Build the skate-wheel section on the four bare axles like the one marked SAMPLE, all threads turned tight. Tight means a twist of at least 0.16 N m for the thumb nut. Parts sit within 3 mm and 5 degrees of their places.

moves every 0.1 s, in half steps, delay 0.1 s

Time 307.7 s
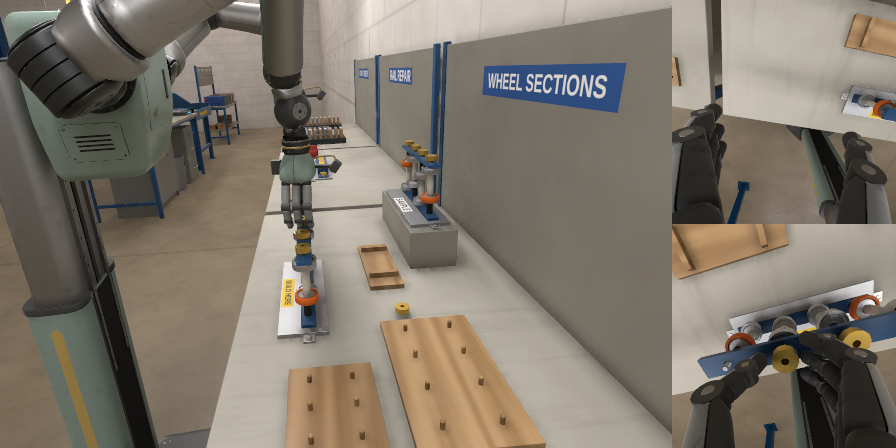C521 R478579470500600500511500401036t500472645i523525647m500526647r477526647e483455414 L470547557500600500517500401126t500576645i523426647m500426647r477426647e408457593

R497500497498390499500
R496498498500392500500
R496498498500390500500e493490508
R498500495500390500500e497498503
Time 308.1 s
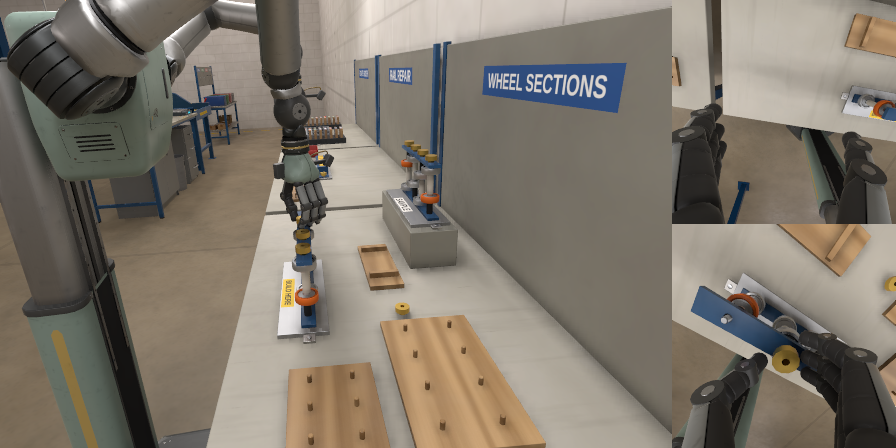C521 R478579470500600500581500441036t500472645i523525647m500526647r477526647e480451418 L470547557500600500517500401126t500576645i523426647m500426647r477426647e408457593

R498498495500392500500
R498498495500398500500
R497498497500436500500
R498498499500478500500
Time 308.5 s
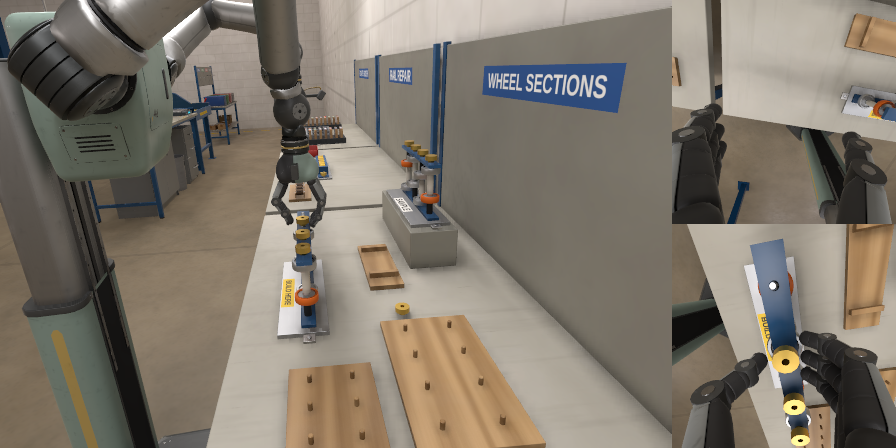C521 R478579469500600500599500514036t500472645i523525647m500526647r477526647e478449419 L470547557500600500517500401126t500576645i523426647m500426647r477426647e408457593

hold
R499500497
Rt500501500i500498500m500497500r500498500
R500498496500502500500t500505500i500495500m500494500r500495500
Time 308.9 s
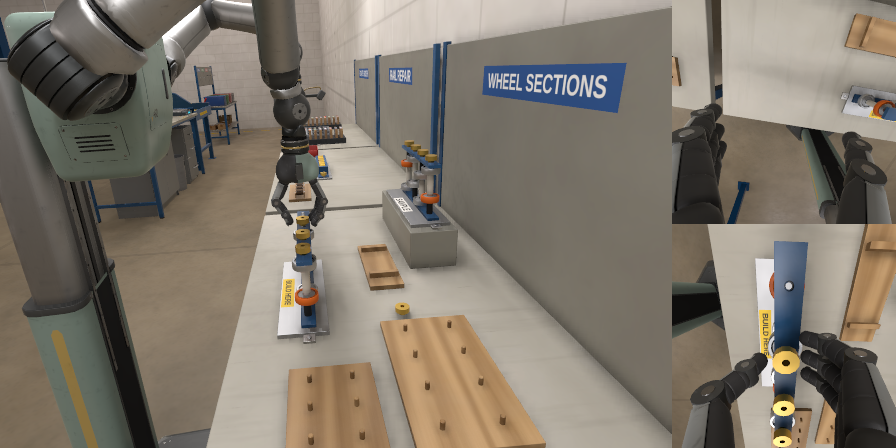C521 R478579469500600500598500518036t500472645i523525647m500526647r477526647e478449419 L470547557500600500517500401126t500576645i523426647m500426647r477426647e408457593

Rr500495500
R499498497500504500500i500495500m500494500r500495500
R497500497500510500500t500505500i500495500m500499499r500495500
R496500498500536500500t500501500i500499500m500498499r500499500
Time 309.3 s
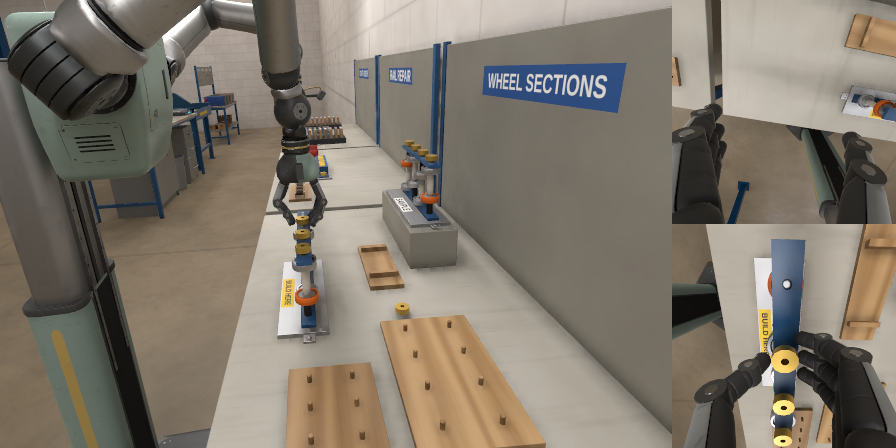C521 R478579469500600500599500515027t500477645i523520647m500522647r477520647e478449419 L470547557500600500517500401126t500576645i523426647m500426647r477426647e408457593

R496498498500566500500t500508498i500497499m500494498r500497499
R499498497501592498500t500515494i500493497m500489497r500493497
R499500497503610499500t500521491i500490496m500486496r500489496e516520487
R499500497502616501500m500485495
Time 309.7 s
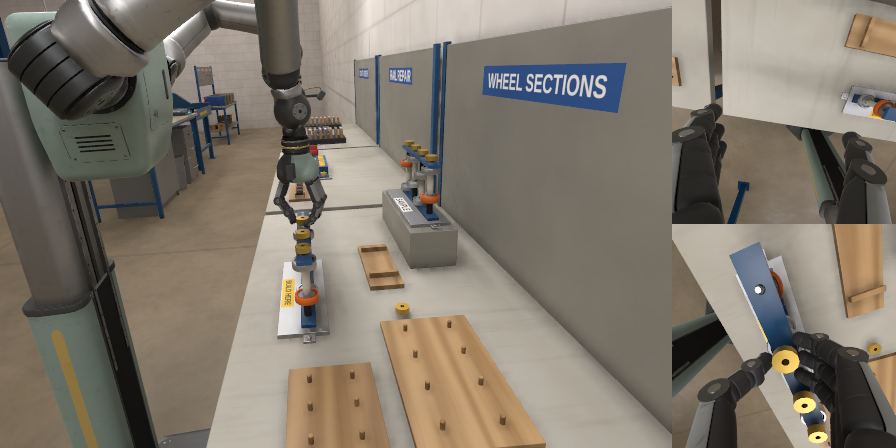C521 R478579470500600500592500461023t500481644i523515645m500522647r477515645e481453416 L470547557500600500517500401126t500576645i523426647m500426647r477426647e408457593

R502498496500618500500t500521491i500493498m500482495r500493498
R502498494500618500500t500519492
R502498494500618500500t500516493i500498500m500483495r500499500e515524485
R500498494502618501500t500512495i500502501m500485496r500502501
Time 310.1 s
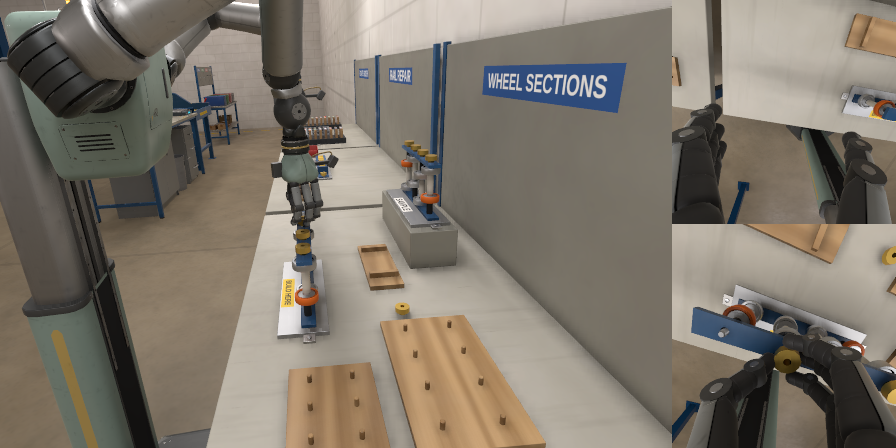C521 R478579470500600500529500404022t500483644i523507642m500523647r477507643e485458413 L470547557500600500517500401126t500576645i523426647m500426647r477426647e408457593

R500498494503620499500t500509497i500504502m500487497r500504502
R499498493500620500500t500506498i500505502m500489497r500505502e512524487
R499500493500618500500t500505499i500505502m500490498r500505502
R498500495500616500500t500504499m500491498
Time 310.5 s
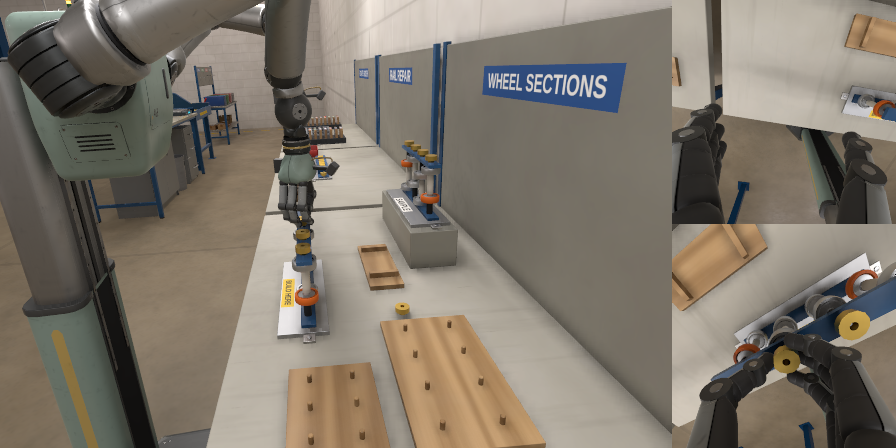C521 R479579470500600500443500418023t500481644i523511644m500522647r477511644e487463409 L470547557500600500517500401126t500576645i523426647m500426647r477426647e408457593

R498500495502618501500t500504499i500503501m500492498r500503501e512526487
R498500495503620499500t500504499i500503501m500493498r500503501
R498500495501620498500t500503499
R498500495500618500500e508522490
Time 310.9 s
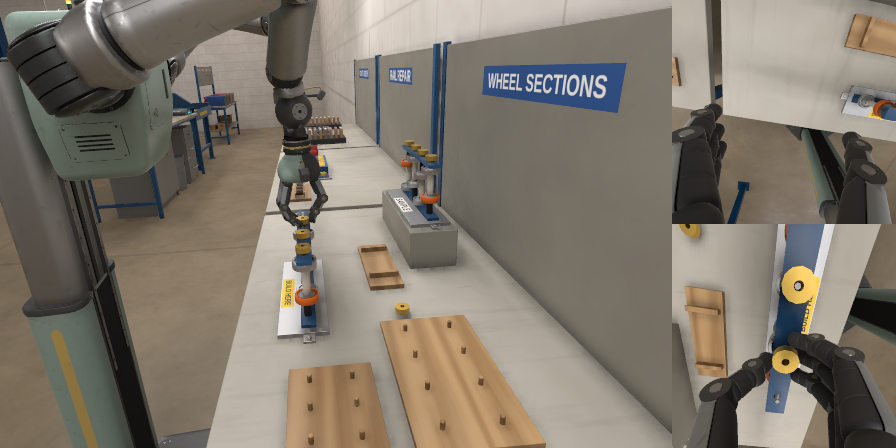C521 R479579469500600500400500493024t500480645i523514646m500521647r477514646e490469406 L470547557500600500517500401126t500576645i523426647m500426647r477426647e408457593

R500500496502618501500
R498500495502618501500
R498500495502616501500t500505498m500492498e506524496
R497500497500618500500
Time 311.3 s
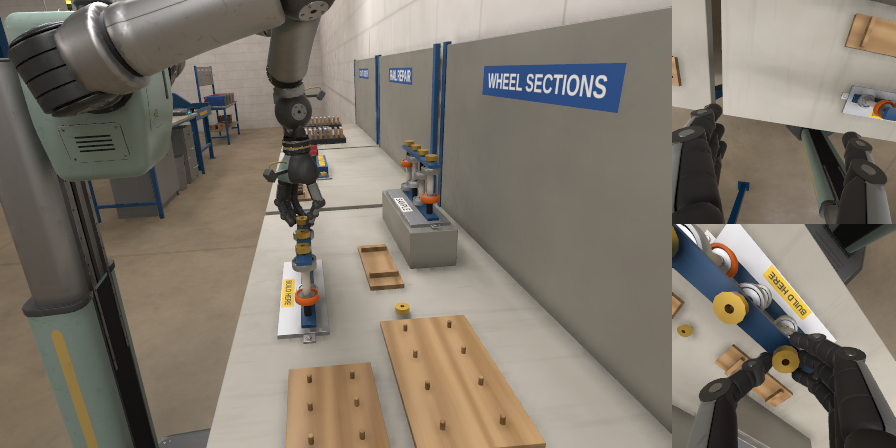C521 R478579469500600500431500572024t500480645i523515646m500522647r477515646e491474404 L470547557500600500517500401126t500576645i523426647m500426647r477426647e408457593

R497500497500620500500i500499500r500499500
R497500497503618499500m500491498e503520497
R499500497503616499500t500506498e497490501
R499500497500616500500
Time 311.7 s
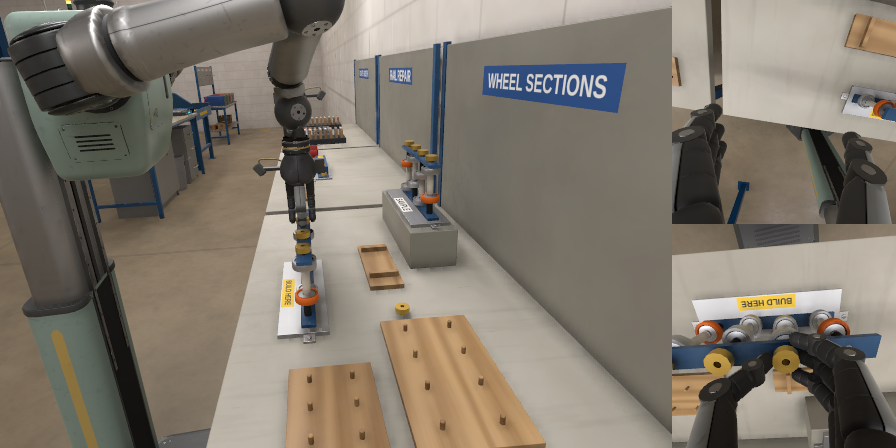C521 R478579469500600500513500599024t500480644i523515646m500522647r477514646e492476403 L470547557500600500517500401126t500576645i523426647m500426647r477426647e408457593

R499498497500610500500e503510499
R499500497502570501500t500505499
R499500497500526500500
Rt500504499m500492498
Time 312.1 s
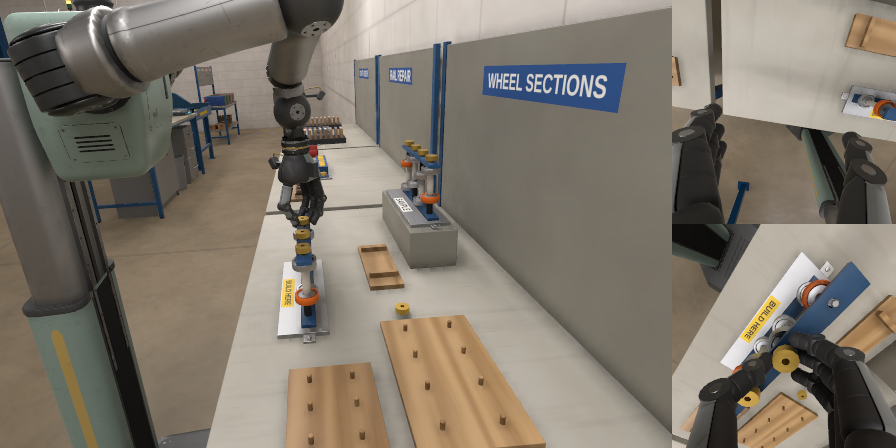C521 R478579469500600500570500572024t500480645i523514646m500521647r477514646e492478403 L470547557500600500517500401126t500576645i523426647m500426647r477426647e408457593

Ri500501500r500501500
Rt500503499m500494498
R500500496500498500500t500501500i500501500m500498500r500501500
R500500496500496500500t500499500m500501500
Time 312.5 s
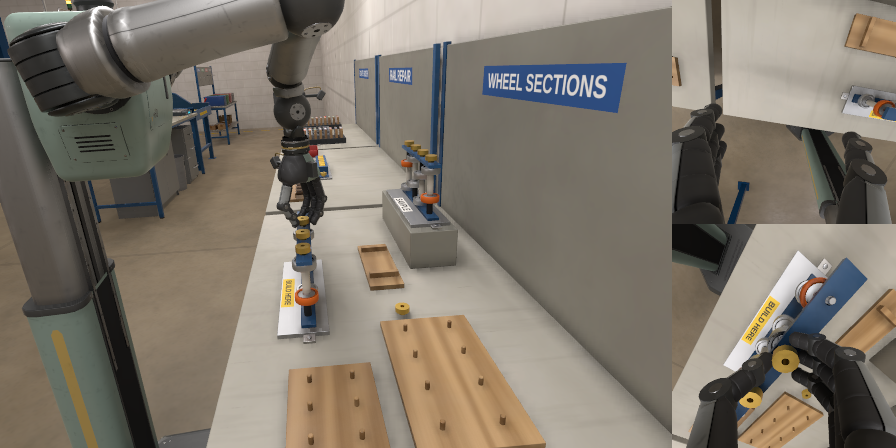C521 R478579469500600500570500571024t500480645i523515646m500522647r477515646e492478404 L470547557500600500517500401126t500576645i523426647m500426647r477426647e408457593

R500500496500496500500
R499500497500490500500t500499500i500501500m500501500r500501500
R498498499500464500500t500499500m500501500
R496498498500434500500t500497500i500503500m500503500r500503500
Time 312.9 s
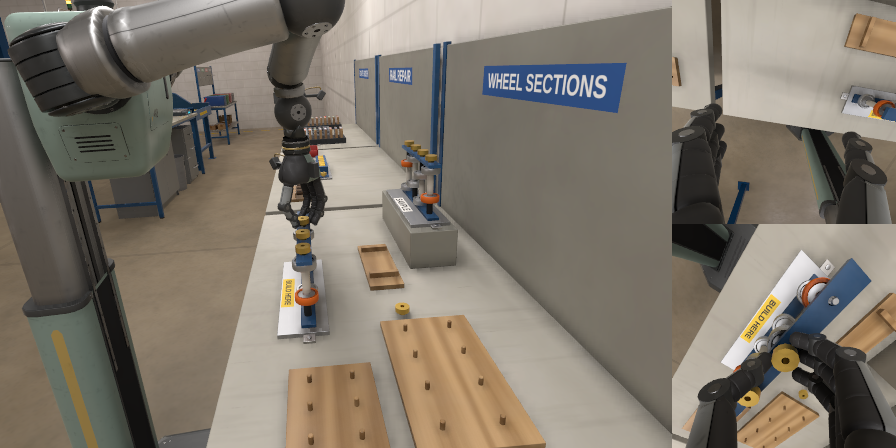C521 R478580469500600500560500580027t500479645i523516646m500523648r477516646e492477404 L470547557500600500517500401126t500576645i523426647m500426647r477426647e408457593

R497498497500408500500t500493500i500509500m500505499r500509500e496482505
R499498497500390500500t500494500m500504499r500509501
R501498498500384500500t500496500i500507501m500502499e493476506
R501500498500382500500m500499500
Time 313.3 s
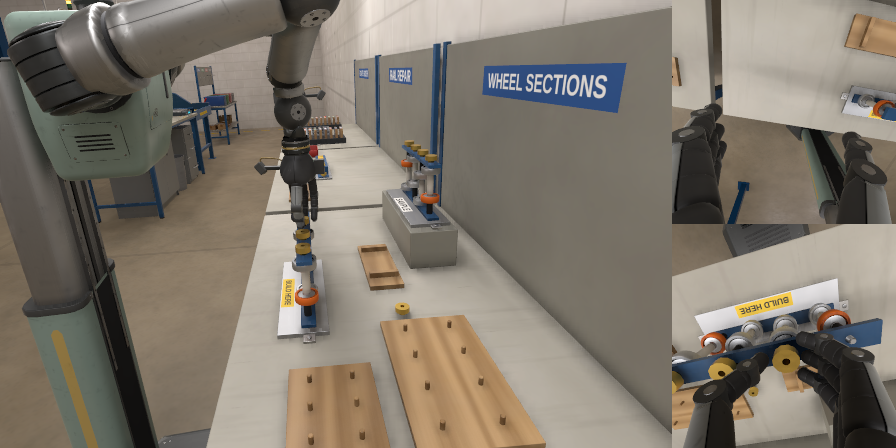C521 R478580469500600500487500599037t500473645i523524646m500527647r477524647e491473405 L470547557500600500517500401126t500576645i523426647m500426647r477426647e408457593

R499498497500380500500r500502500e492476510
R498498499500382500500i500501500m500499500
R498498499498384499500i500501500
R499500497498382499500e490474513
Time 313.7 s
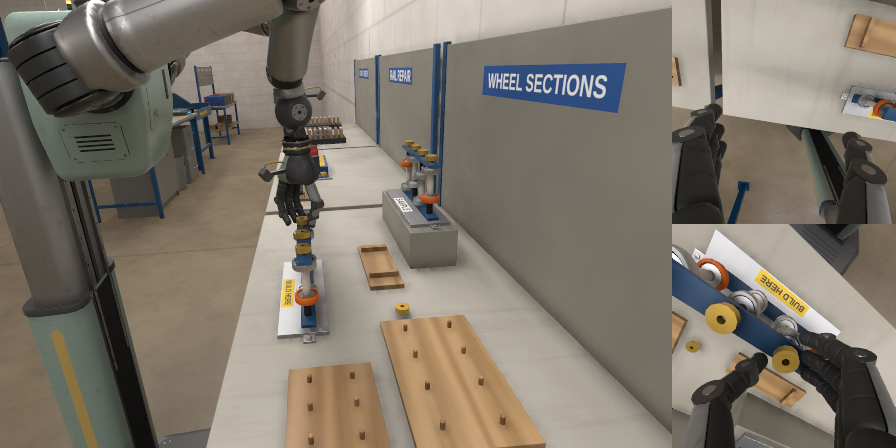C521 R479579469500600500415500552036t500473645i523525647m500526647r477526647e490468407 L470547557500600500517500401126t500576645i523426647m500426647r477426647e408457593

R498498499500382500500
R498498499500382500500
R498498499500382500500e489478515
R498498499498380499500
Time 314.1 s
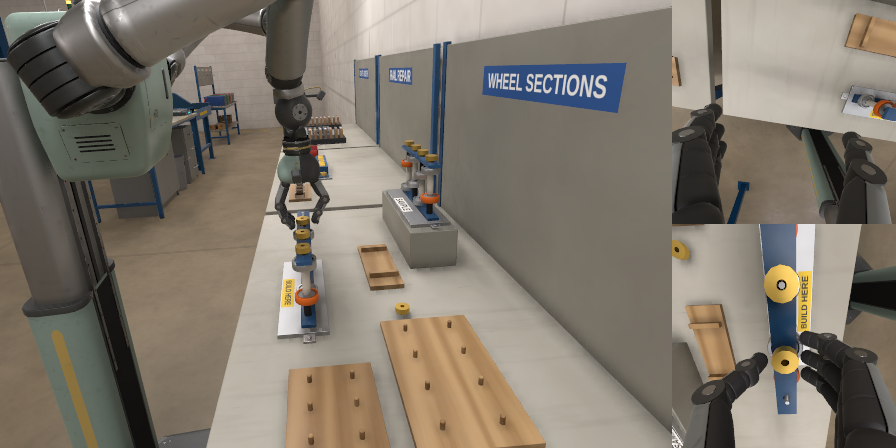C521 R479579469500600500406500466036t500473645i523526647m500526647r477526647e487462409 L470547557500600500517500401126t500576645i523426647m500426647r477426647e408457593

R496500498498382499500
R496500498500382500500e487478516
R496498498500382500500
R498498499500384500500
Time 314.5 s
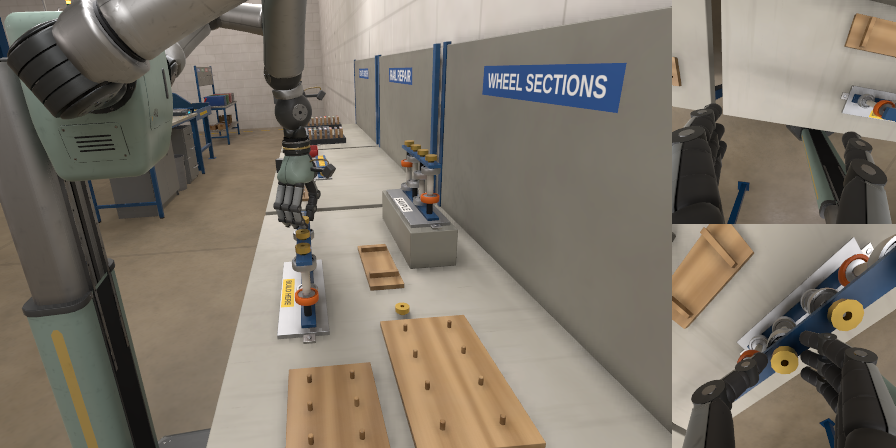C521 R478580470500600500467500406036t500473645i523526647m500526647r477526647e484457413 L470547557500600500517500401126t500576645i523426647m500426647r477426647e408457593

R499498497500384500500e484478517
R497500497500382500500
R496498498500382500500
R497498497498384499500e483478521
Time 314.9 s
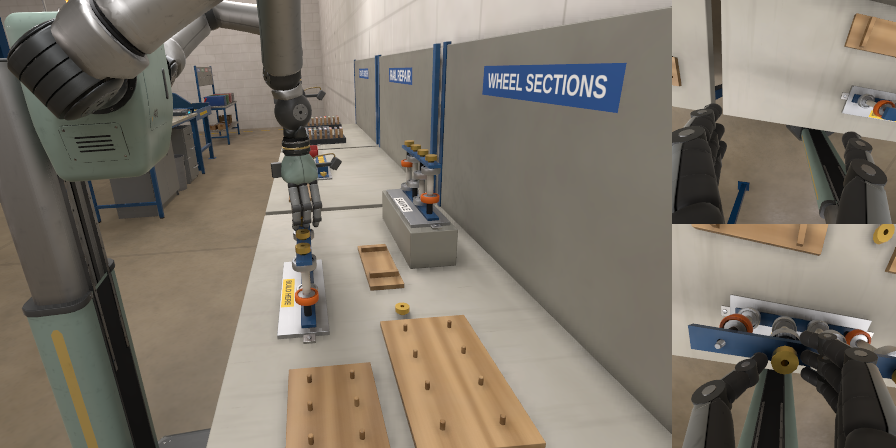C521 R478580470500600500552500415036t500473645i523526647m500526647r477526647e481452417 L470547557500600500517500401126t500576645i523426647m500426647r477426647e408457593

R497498497498382499500
R497498497500382500500e480478522
R497500497500382500500
R498500495500390500500
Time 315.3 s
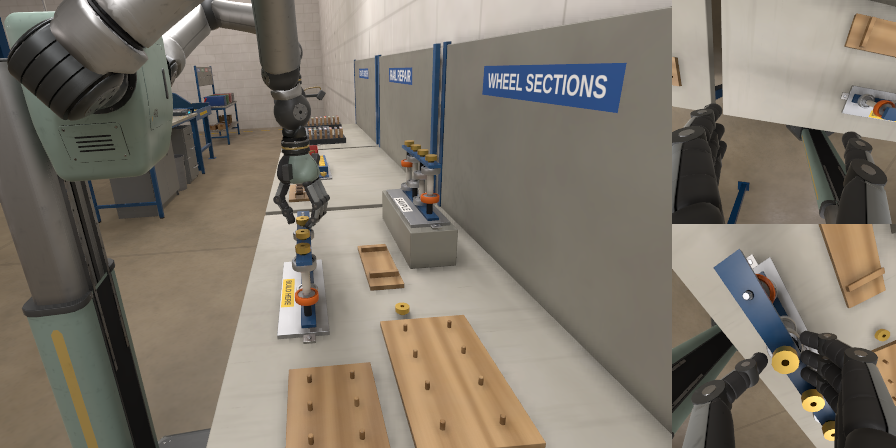C521 R478580470500600500599500486036t500473645i523526647m500526647r477526647e476447422 L470547557500600500517500401126t500576645i523426647m500426647r477426647e408457593

R498498495500432500500
R499498497500476500500
hold
hold
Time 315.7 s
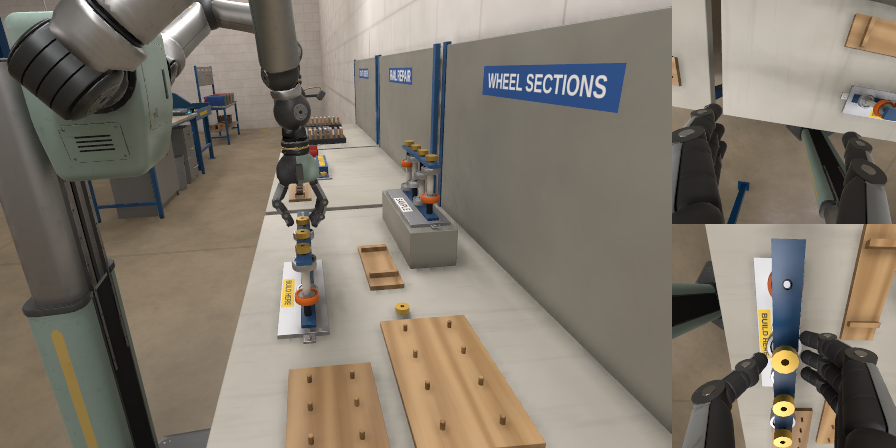C521 R478580469500600500598500517036t500473645i523526647m500526647r477526647e475446423 L470547557500600500517500401126t500576645i523426647m500426647r477426647e408457593

R497498497500502500500t500502500i500498500m500498500r500498500
R497498497500504500500t500506500i500495500m500494500r500495500
Ri500495500r500495500
R496498498500508500500t500506500i500495500m500494500r500495500
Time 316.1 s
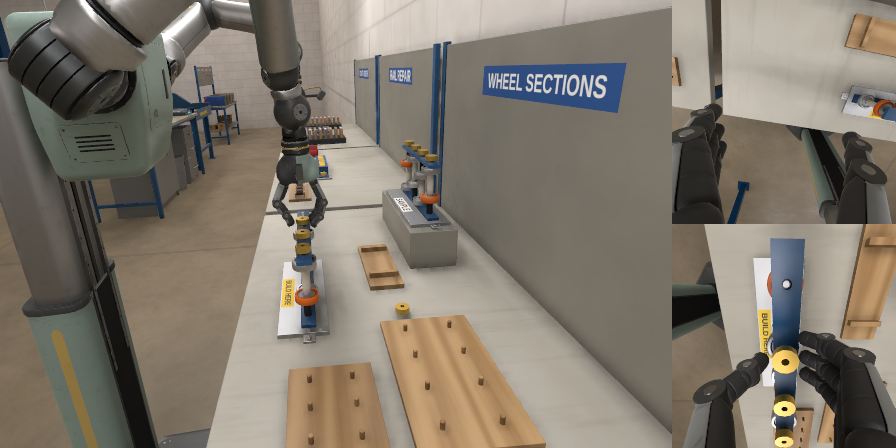C521 R478579469500600500599500516029t500476645i523522647m500523647r477522647e475446423 L470547557500600500517500401126t500576645i523426647m500426647r477426647e408457593

R498498499500536500500t500501500i500499500m500499500r500499500
R498498499502566501500t500508497i500497499m500495498r500497499e525526476
R499500497503592499500t500516493i500492497m500490496r500493497
R500500496501608498500t500522490i500489496m500486495r500489496
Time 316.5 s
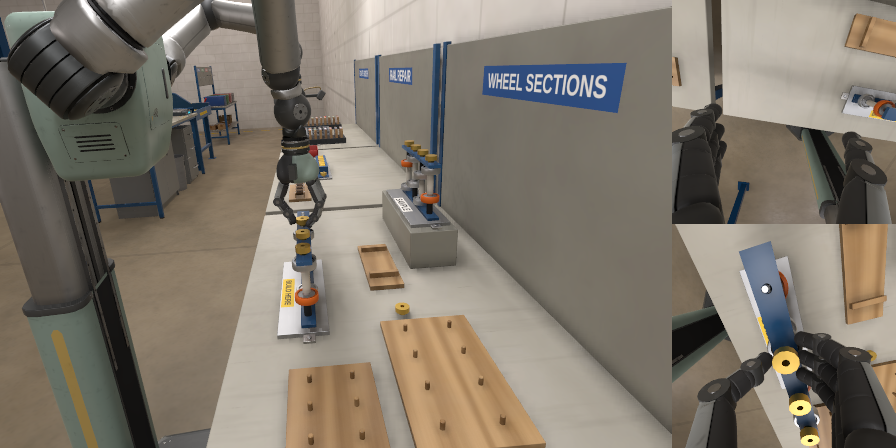C521 R478579470500600501596500471024t500480644i523518646m500522647r477518646e479450419 L470547557500600500517500401126t500576645i523426647m500426647r477426647e408457593

R500498496500616500500t500522490i500490497m500485495r500490497
R500498496500618500500t500521490i500494498m500484495r500493498
R500498494500618500500t500521491i500495499m500481494r500495499
R501498492502618501500t500518493i500498500r500498500
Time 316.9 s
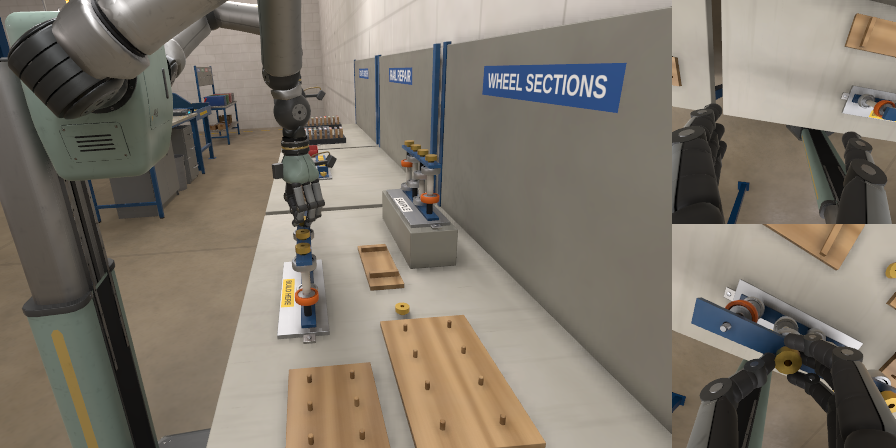C521 R478580470500600500538500408023t500483643i523509643m500523647r477508643e483456414 L470547557500600500517500401126t500576645i523426647m500426647r477426647e408457593

R499498491502616501500t500515494i500500501m500484496r500500501e513522484
R499498491500616500500t500512495i500503501m500486496r500503501
R497498492500618500500t500509497i500504502m500488498r500504502
R497498492500616500500t500507498i500505502m500490498r500505502
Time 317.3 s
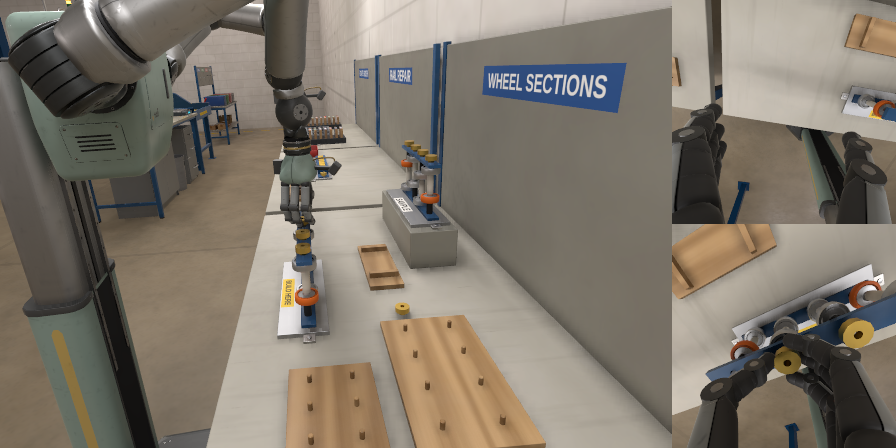C521 R479580470500600500453500412023t500482644i523510644m500523647r477510644e486461411 L470547557500600500517500401126t500576645i523426647m500426647r477426647e408457593

R496498494502618501500t500505498i500505502m500491498r500505502e512524487
R496500494502618501500t500505498i500504501m500492498r500505501
R495500496500616500500t500503499i500504501m500493498r500504501
R497498497500616500500e509526493
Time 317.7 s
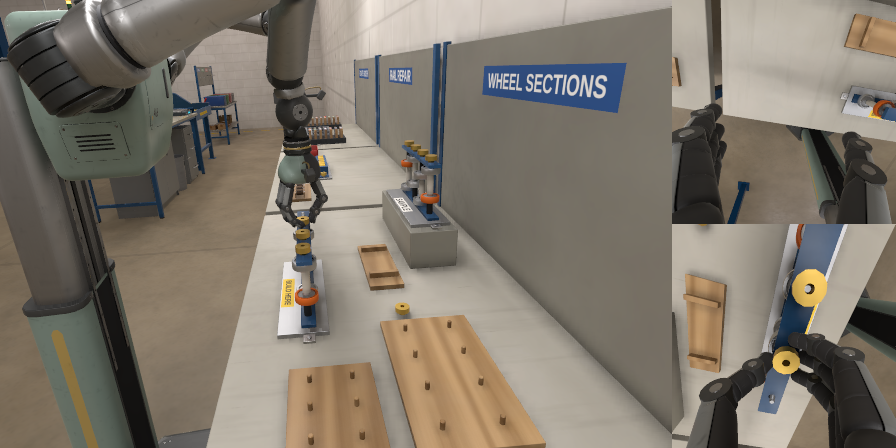C521 R479580469500600500402500481024t500480645i523515646m500522647r477515646e489467407 L470547556500600500517500401126t500576645i523426647m500426647r477426647e408457593

R497500497502616501500t500506498i500501500m500492498
R497500497503616499500t500509497i500499500m500491498r500498500e506520490
R497498497501618498500t500510496i500498499m500491497r500498499
R497498497500618500500m500490497e505514498
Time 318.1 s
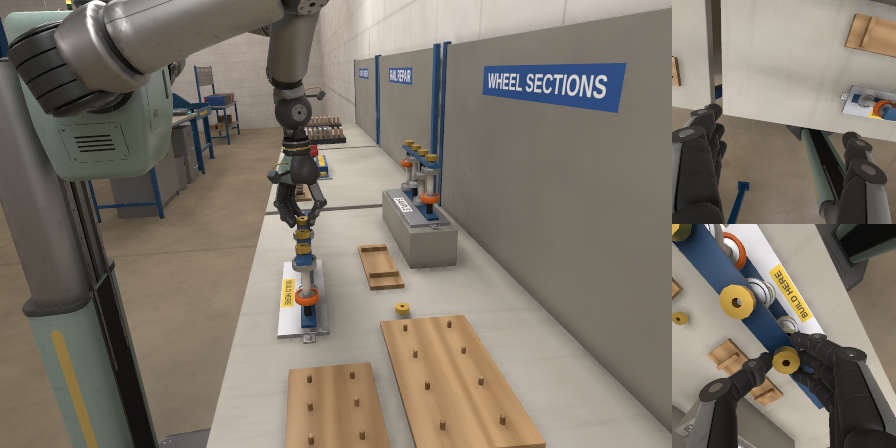C521 R479580469500600500423500563024t500481645i523515646m500522647r477515646e491471405 L470547557500600500517500401126t500576645i523426647m500426647r477426647e408457593

R498500499502618501500t500509497i500498499r500498499e504510495
R498500499502616501500i500499500m500489497r500499500
R496498498502618501500t500510497i500499500m500488497r500499500
R498498499500618500500e506520496
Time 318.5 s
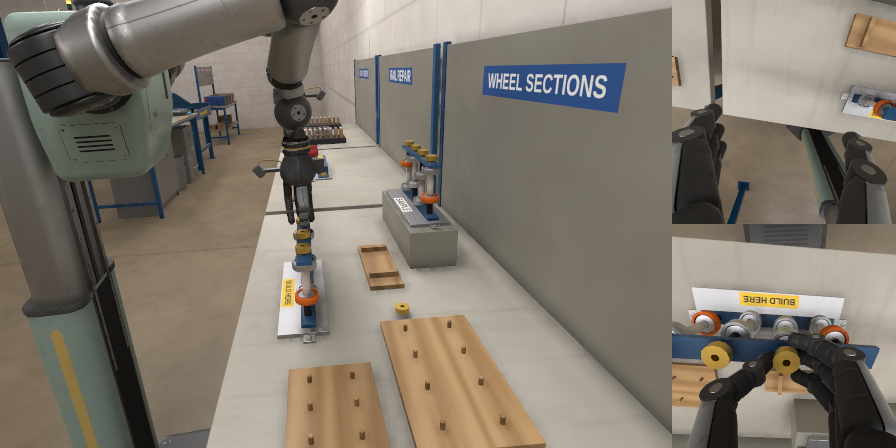C521 R478580469499600500500500600024t500481644i523514645m500522647r477513645e492475404 L470547557500600500517500401126t500576645i523426647m500426647r477426647e408457593

R499498497501618498500
R499498497501608498500t500508497m500490497
R501498498500568500500t500507497i500501500r500501500
R502500496500526500500t500505498m500491497
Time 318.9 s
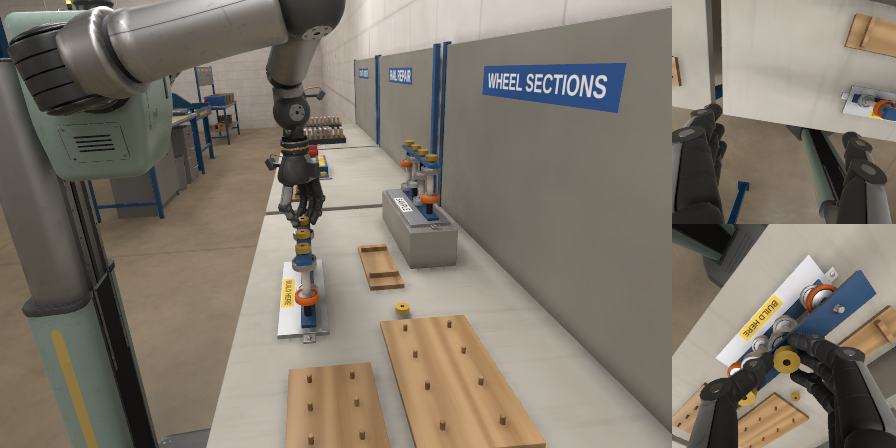C521 R478580469500600500567500575024t500481645i523513645m500522647r477513645e493479403 L470547557500600500517500401126t500576645i523426647m500426647r477426647e408457593

Ri500502501m500492498r500502501
R502498496t500506498i500501500m500490497
Ri500499500m500492498r500500501
Rt500502500i500499500m500497500r500499500
R502498496500496500500t500499500m500501500r500499499
Ri500501500r500500499
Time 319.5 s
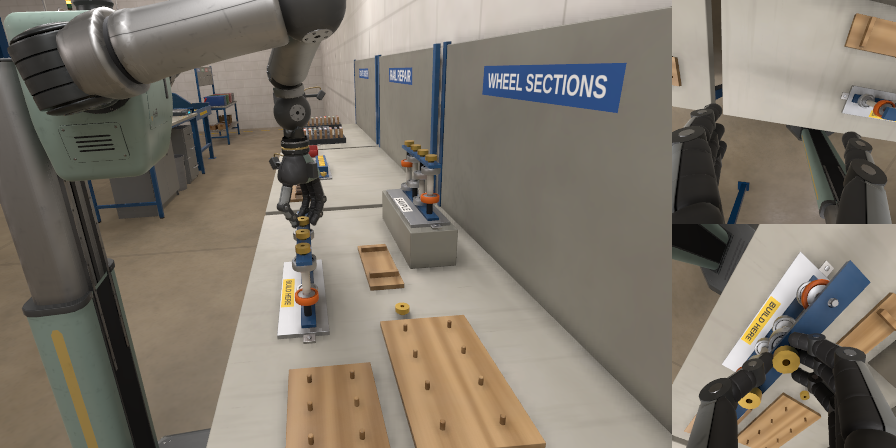C521 R478580469500600500568500573025t500480645i523514645m500523648r477514646e493479403 L470547557500600500517500401126t500576645i523426647m500426647r477426647e408457593

R500500496501490498500t500499500i500502500m500501500r500502500
R499500497501464498500t500499500m500501500e497490507
R498498499500434500500t500497500i500504500m500503500r500504500
R499498497498408499500t500494499i500508500m500505499r500508500
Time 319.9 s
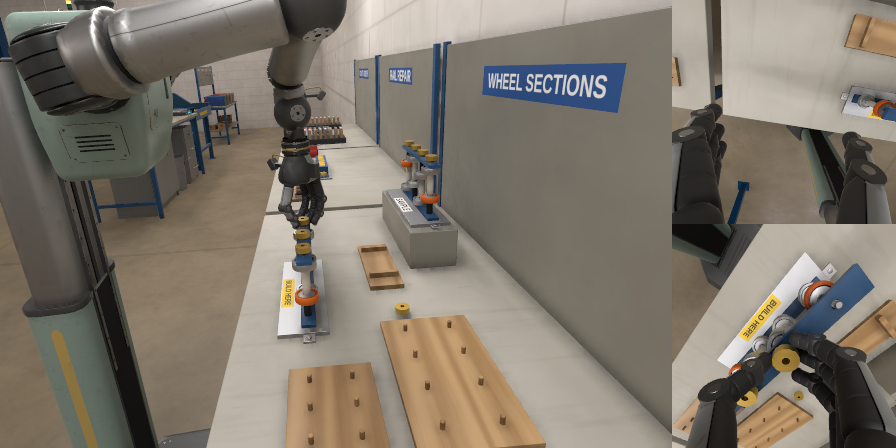C521 R478580469500600500553500585028t500479645i523515645m500524648r477515645e492477403 L470547557500600500517500401126t500576645i523426647m500426647r477426647e408457593

R499498497498390499500t500494500i500509501m500503499r500509501e494478508
R499498497500382500500m500501499
R499498497500382500500i500504501m500499500r500505501e493476508
R499500497498384499500
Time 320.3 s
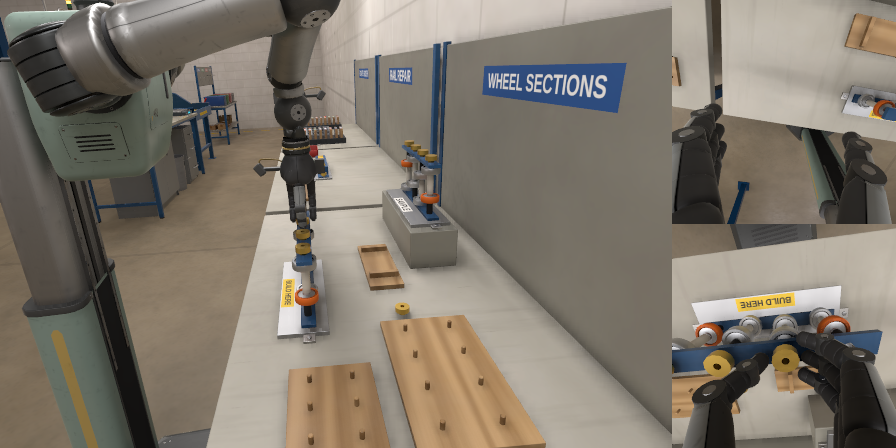C521 R478580469500600500474500597036t500473645i523524646m500527647r477524646e491473405 L470547557500600500517500401126t500576645i523426647m500426647r477426647e408457593

R499498497498382499500i500502500
R498498499500384500500e491478511
R498498499500382500500i500501500
R499500497498384499500
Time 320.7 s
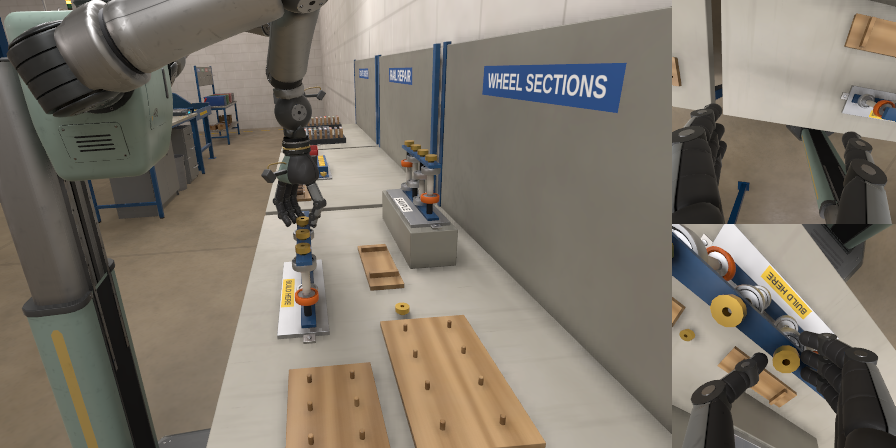C521 R479580469500600500409500541036t500473645i523526646m500526647r477526646e489468407 L470547557500600500517500401126t500576645i523426647m500426647r477426647e408457593

R498500499498382499500e489474515
R498498499500382500500
R498498499500384500500
R496498498498384499500e489478517
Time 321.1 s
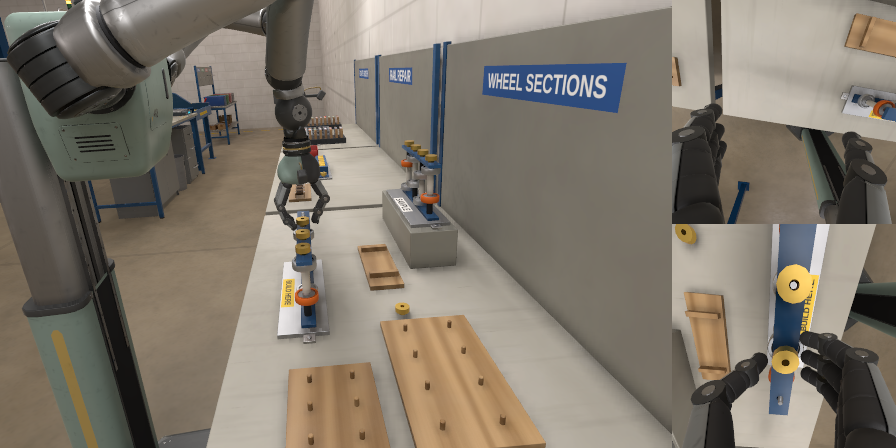C521 R479580469500600500411500455036t500473645i523526646m500526647r477526646e487463410 L470547557500600500517500401126t500576645i523426647m500426647r477426647e408457593

R496498498498384499500
R496498498500384500500e486476518
R498500499500382500500
R496500498500382500500
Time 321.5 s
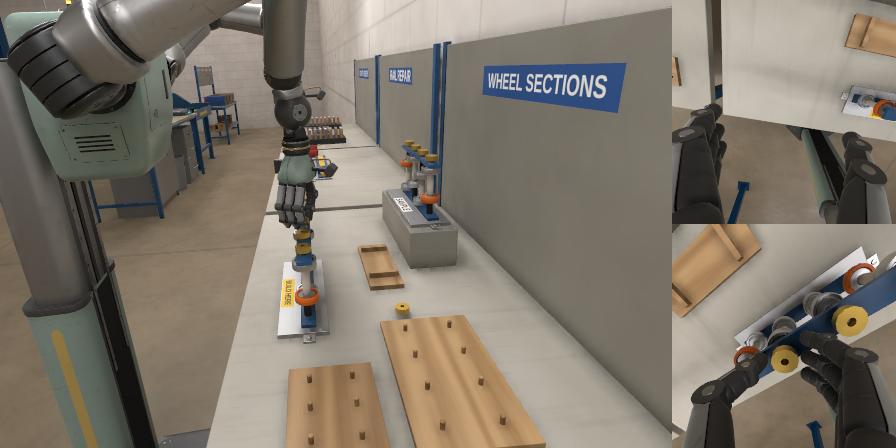C521 R478580470500600500478500402036t500473645i523526646m500526647r477526646e484457414 L470547557500600500517500401126t500576645i523426647m500426647r477426647e408457593

R496498498500386500500e484478517
R497498497498384499500
R497498497498382499500
R497498497500382500500
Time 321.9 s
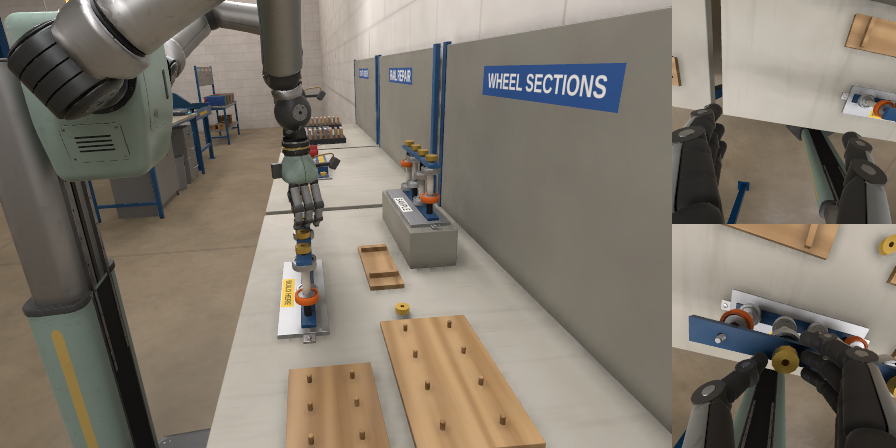C521 R478580470500600500561500421036t500473645i523526646m500526647r477526646e480452418 L470547557500600500517500401126t500576645i523426647m500426647r477426647e408457593

R498498495500384500500e497494501
R498498495500382500500
R498500495500392500500
R499500497500432500500
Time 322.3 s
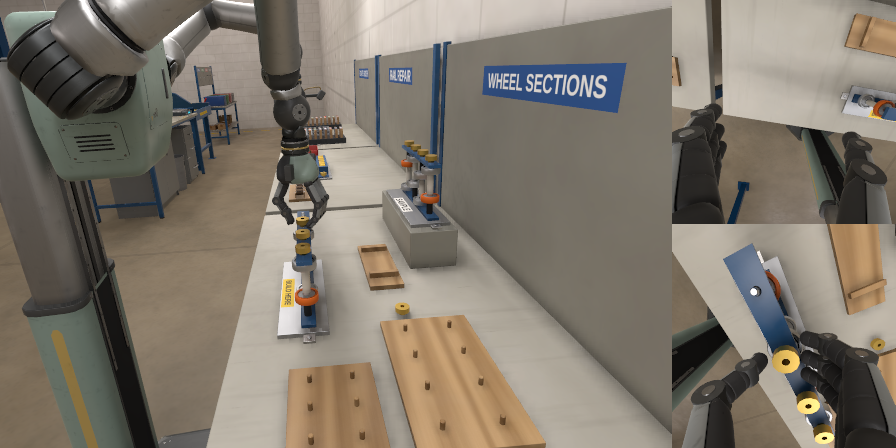C521 R478580469500600500600500496036t500473645i523526646m500526647r477526646e479450419 L470547557500600500517500401126t500576645i523426647m500426647r477426647e408457593

R498498499500476500500
R498498499
hold
R497500497500502500500t500502500i500499500m500498500r500499500
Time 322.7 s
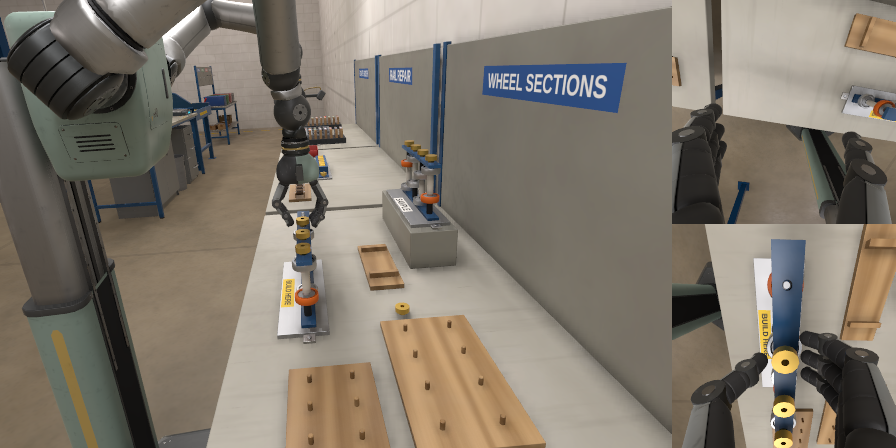C521 R478580469500600500599500517036t500473645i523526646m500526647r477526646e478449419 L470547557500600500517500401126t500576645i523426647m500426647r477426647e408457593

Rt500505500i500496500m500494500r500495500
R499498497500504500500
R499498497t500505500i500496500m500494500r500495500
R497498497500508500500t500505500i500496500m500499500r500495500
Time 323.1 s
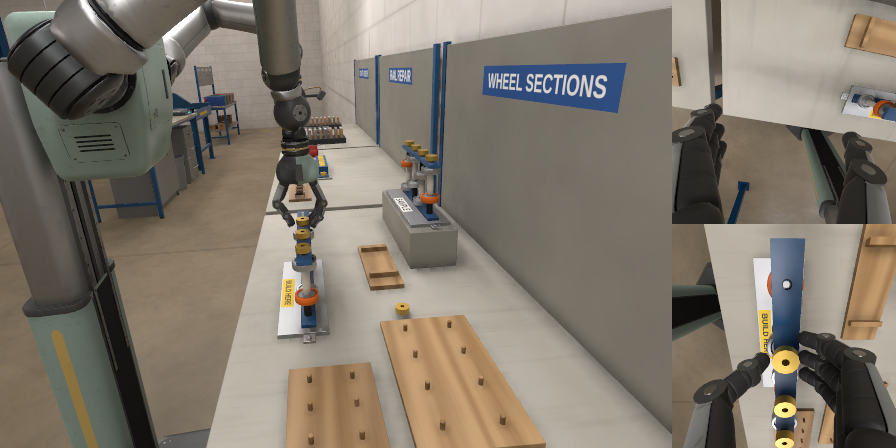C521 R478580469500600500599500515028t500476645i523523646m500522647r477522646e478449419 L470547557500600500517500401126t500576645i523426647m500426647r477426647e408457593

R497498497500536500500i500496500
R496500498500566500500t500505499i500498500m500495499
R498500499503592499500t500516493i500493497m500488496r500493497
R501498498503610499500t500525487i500488495m500482493r500488495e515522485
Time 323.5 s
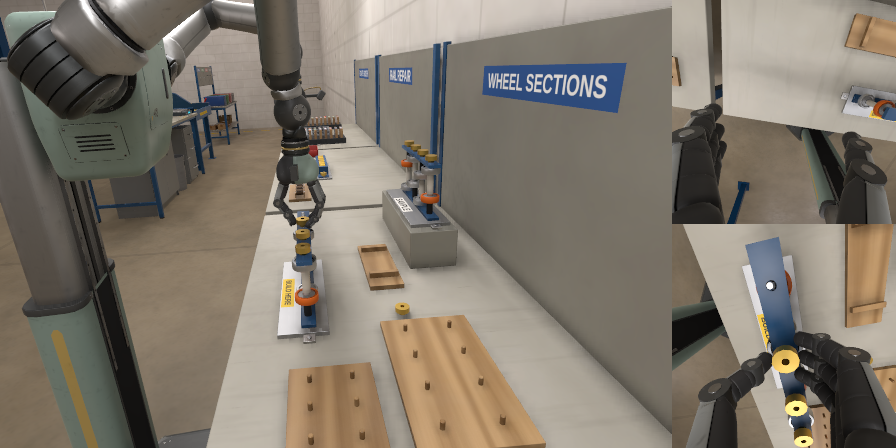C521 R478580469500600500598500480025t500480645i523519646m500523647r477518646e481452417 L470547557500600500517500401126t500576645i523426647m500426647r477426647e408457593

R501498498500618500500t500522489i500491496m500483494r500491496
R501498498500618500500t500520492i500494499m500482495
R502498496502618501500t500517493i500499501m500482495r500499501
R502496494502616501500t500515494i500501501r500501501e513522484
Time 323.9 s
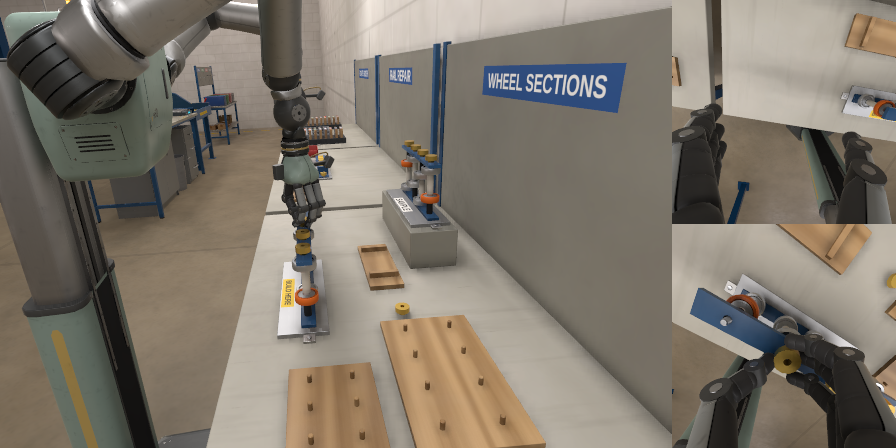C521 R478580470500600500547500412023t500483643i523509643m500524647r477508642e484458413 L470547557500600500517500401126t500576645i523426647m500426647r477426647e408457593

R503498493500618500500t500513495i500502501m500485496r500502501
R501498492500618500500t500510496i500504501m500487496r500503501
R499498493501618498500t500508497i500505502m500489497r500504502e512522486
R499498493501618498500t500506498m500490498r500504502
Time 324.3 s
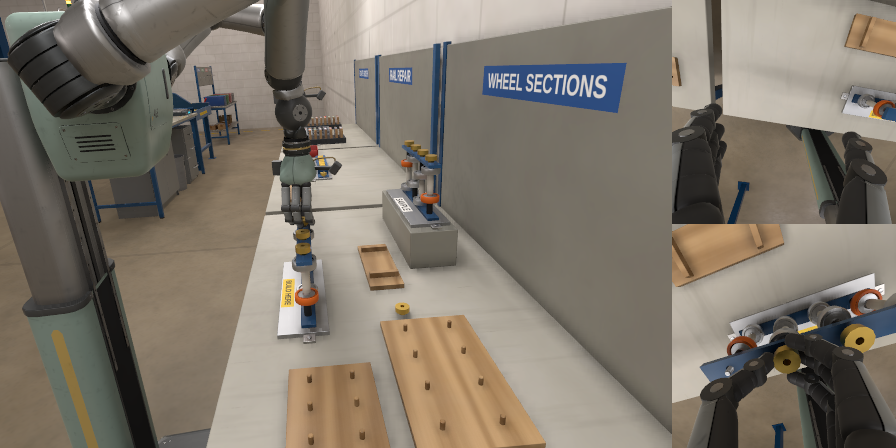C521 R479580470500600500461500408023t500482644i523512644m500523647r477510644e487463410 L470547557500600500517500401126t500576645i523426647m500426647r477426647e408457593

R499498493502618501500t500506498i500503501m500489497r500504501
R499498493502618501500e512528486
R498498495500618500500i500502500m500490497
R498500495500618500500e508520490
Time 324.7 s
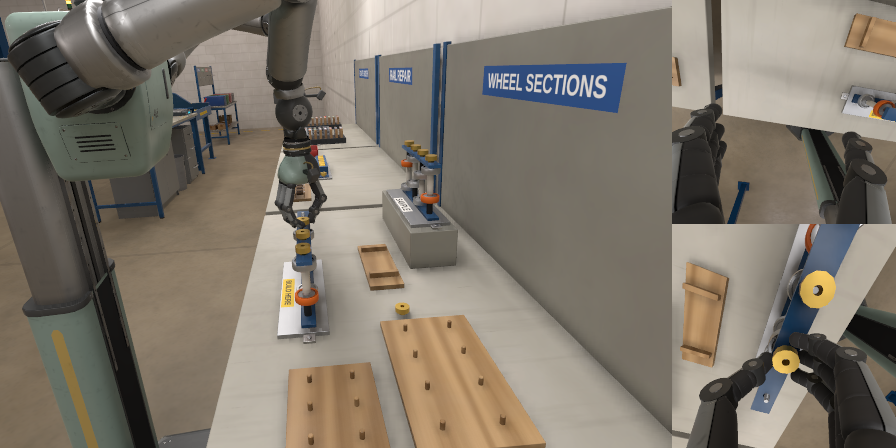C521 R479580470500600500404500472024t500480645i523515645m500522647r477514645e490468407 L470546557500600500517500401126t500576645i523426647m500426647r477426647e408457593

R498500495502618501500t500509497i500499500m500490497r500499500
R498498495501618498500t500510496m500489497
R498498495500618500500t500511496r500498500e507524492
R497498497502616501500t500511496i500498500m500488497r500498500
